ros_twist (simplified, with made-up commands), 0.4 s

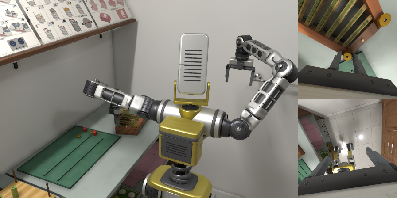R 376 -148 434, 0 0 -100, 0 -100 0, 110. L 256 547 75, 0 0 -100, -68 -73 0, 35. Base. Camera -1030 -328 960, 81 41 -42, 44 -90 -1

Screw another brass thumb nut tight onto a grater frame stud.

right_twist: {linear: {x: 0.000, y: 0.000, z: 0.000}, angular: {x: 0.00, y: 0.00, z: 0.00}}
right_gripper: {position: 0.110}
left_twist: {linear: {x: 0.000, y: 0.000, z: 0.000}, angular: {x: 0.00, y: 0.00, z: 1.01}}
left_gripper: {position: 0.035}
cmd_vel: {linear: {x: 0.000, y: 0.000}, angular: {z: 0.000}}
